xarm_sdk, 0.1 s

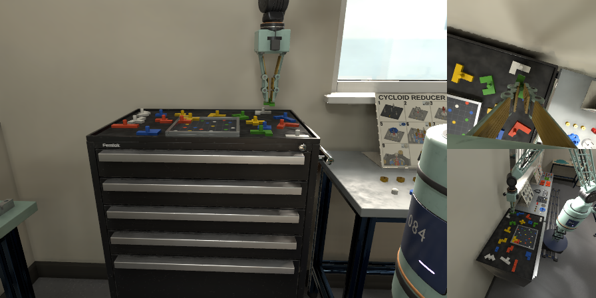R 328 -723 82, -1 -1 -100, -99 -14 1, 11. Base. Camera 454 425 232, 5 -95 -31, -100 -5 0
arm.set_servo_cartesian([328.2, -722.7, 81.9, 179.5, -0.3, -82.1])
arm.set_gripper_position(55)
base.move(0.0, 0.0, 0.0)

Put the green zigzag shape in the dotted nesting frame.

arm.set_servo_cartesian([377.7, -694.7, 81.4, 180.1, 0.0, -63.4])
arm.set_gripper_position(2)
